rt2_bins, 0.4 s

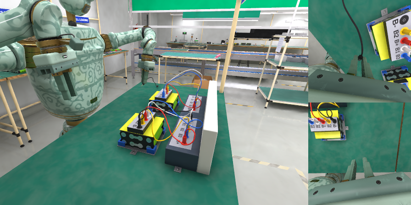R 370 -348 252, 15 2 -99, 19 -98 1, 20. L 395 173 150, -10 -12 -99, 81 -58 0, 13. Base. Camera 752 -695 431, -29 86 -41, 95 32 1

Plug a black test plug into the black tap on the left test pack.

0 128 128 128 128 128 128 208 146 138 139 162 103 88 255 128 128 128
